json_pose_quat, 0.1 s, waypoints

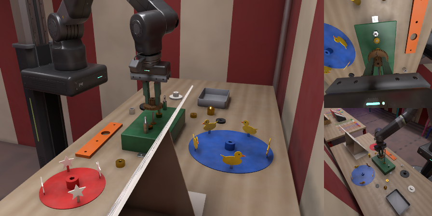R 593 -220 137, -2 14 -99, -99 -13 0, 22. Base. Camera 959 -911 426, -40 83 -38, 90 43 -1
{"arm": {"position": [0.593, -0.220, 0.137], "rotation": [0.047, -0.751, 0.656, 0.053], "gripper": 0.022}, "base": [0.000, 0.000, 0.000]}

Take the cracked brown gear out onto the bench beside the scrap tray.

{"arm": {"position": [0.608, -0.218, 0.157], "gripper": 0.012}, "base": [0.000, 0.001, 0.000]}
